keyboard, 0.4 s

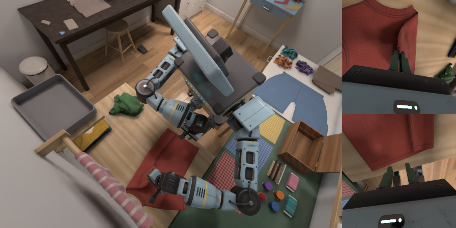R 216 863 322, -7 100 6, -76 -9 65, 34. L 14 890 79, -40 90 16, -63 -39 67, 5. Base. Camera 1709, 12 87 47, 99 -14 0

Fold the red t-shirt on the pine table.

L> d9 f22 s7 i3 j4 x2
